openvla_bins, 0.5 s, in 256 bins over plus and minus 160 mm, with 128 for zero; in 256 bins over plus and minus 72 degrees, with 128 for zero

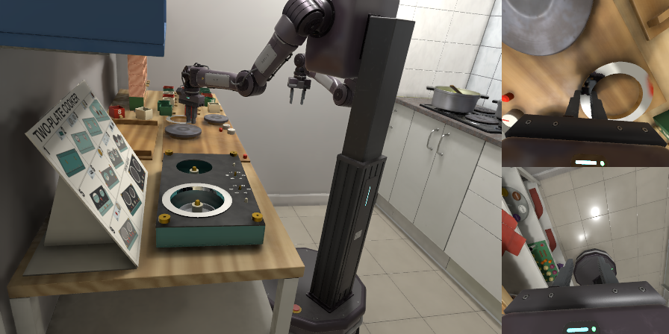R 236 -339 1837, -9 91 39, 99 6 9, 46. L -271 -211 1607, -9 92 39, -85 -27 45, 19. Base. Camera 496, 10 -91 -40

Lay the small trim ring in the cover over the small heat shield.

128 128 128 128 128 128 106 139 81 86 128 129 128 20 128 128 128
